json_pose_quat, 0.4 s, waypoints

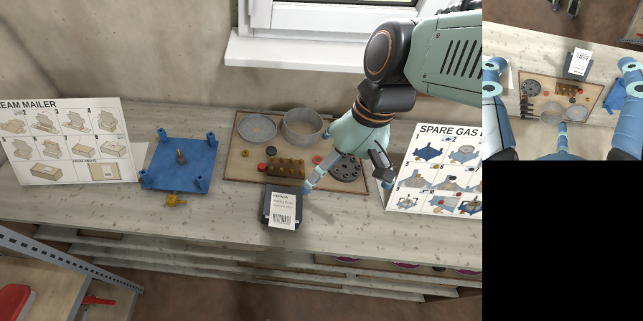R 362 133 1147, 0 0 -100, 11 99 0, 142, tips 0 -93 139, 80 47 140, -79 46 141. Base. Camera 39 234 1545, 56 20 -81, 33 -94 0
{"arm": {"position": [0.362, 0.133, 1.147], "rotation": [0.000, -0.057, -0.998, 0.002], "gripper": 0.142, "thumb": [0.000, -0.093, 0.139], "index": [0.080, 0.047, 0.140], "middle": [-0.079, 0.046, 0.141]}, "base": [0.000, 0.000, 0.000]}

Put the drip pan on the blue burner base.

{"arm": {"position": [0.380, 0.207, 1.023], "rotation": [0.000, -0.137, -0.991, -0.001], "thumb": [0.000, -0.092, 0.141], "index": [0.079, 0.046, 0.141]}}
